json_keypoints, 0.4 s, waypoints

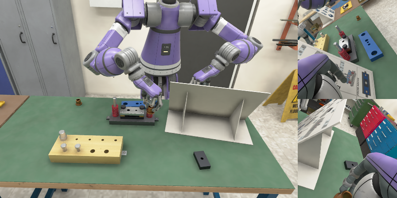R 463 -154 157, 1 -1 -100, 58 82 0, 17, tips 15 29 124, 24 59 126, 6 61 125, -10 43 55. L 340 100 143, 0 0 -100, -9 100 0, 52, tips 15 -1 125, 15 -92 126, 7 -44 75, -10 -41 66. Base. Camera 1119 -285 632, -82 15 -55, 16 99 3
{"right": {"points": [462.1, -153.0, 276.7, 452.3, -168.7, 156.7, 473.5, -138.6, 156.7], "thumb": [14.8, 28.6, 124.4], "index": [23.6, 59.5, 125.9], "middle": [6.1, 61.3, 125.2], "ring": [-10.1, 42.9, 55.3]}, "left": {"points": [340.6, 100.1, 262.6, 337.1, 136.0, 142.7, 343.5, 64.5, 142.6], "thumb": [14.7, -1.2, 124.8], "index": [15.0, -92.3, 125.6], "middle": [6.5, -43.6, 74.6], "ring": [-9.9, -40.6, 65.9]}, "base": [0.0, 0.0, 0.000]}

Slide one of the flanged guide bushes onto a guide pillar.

{"right": {"points": [363.6, -141.1, 288.9, 361.1, -152.0, 168.9, 365.7, -130.5, 168.9], "thumb": [15.9, 40.6, 121.5], "index": [22.3, 52.2, 123.7], "middle": [6.0, 56.2, 123.2], "ring": [-10.0, 42.9, 55.2]}, "left": {"points": [340.5, 99.9, 262.7, 337.1, 135.6, 142.8, 343.5, 64.9, 142.6], "thumb": [14.8, -1.1, 124.8], "index": [14.8, -92.3, 125.7], "middle": [6.6, -43.7, 74.7], "ring": [-9.9, -40.6, 65.6]}}
